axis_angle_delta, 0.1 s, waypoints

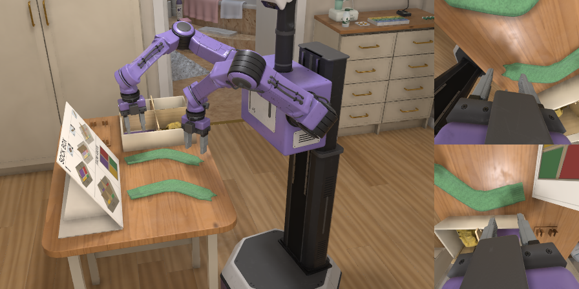R 526 -254 121, -5 0 -100, 100 -6 -5, 46. L 350 -85 84, 2 -3 -100, 55 -84 3, 57. Base. Camera 864 1317 917, -34 -81 -48, -92 40 -1

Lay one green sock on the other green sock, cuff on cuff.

right position: 4.5 2.4 -3.7; rotation: 0.22 -0.10 0.97 2.1
left position: -1.2 -2.1 -0.2; rotation: -0.24 -0.10 0.97 1.9
base: 0.0 0.0 0.0
